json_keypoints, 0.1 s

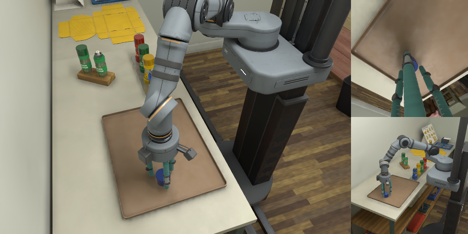R 486 267 34, 0 -1 -100, 0 -100 1, 61. Base. Camera 588 718 766, -21 -67 -71, -95 31 0
{"arm": {"points": [485.8, 268.0, 153.7, 485.5, 307.8, 33.5, 485.8, 226.8, 34.0]}, "base": [0.0, 0.0, 0.000]}

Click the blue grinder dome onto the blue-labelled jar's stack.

{"arm": {"points": [485.8, 268.1, 153.8, 485.6, 287.9, 33.7, 485.7, 246.9, 33.9]}, "base": [0.0, -0.1, 0.000]}
